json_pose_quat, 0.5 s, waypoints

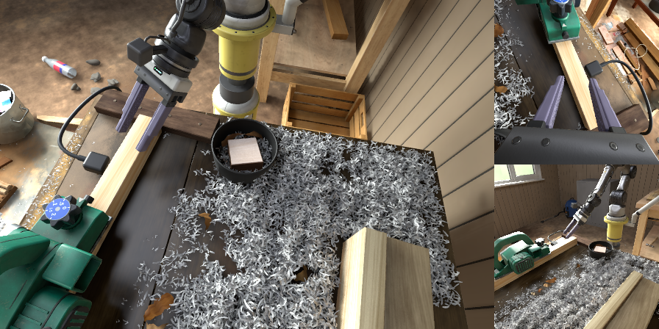R 412 -125 887, 54 -43 -72, -54 -84 9, 42. Camera 680 86 1320, -50 -1 -87, -15 99 8
{"arm": {"position": [0.412, -0.125, 0.887], "rotation": [0.143, 0.895, -0.247, 0.342], "gripper": 0.042}}

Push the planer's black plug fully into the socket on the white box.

{"arm": {"position": [0.423, -0.160, 0.881], "rotation": [0.249, 0.809, -0.383, 0.369], "gripper": 0.046}}
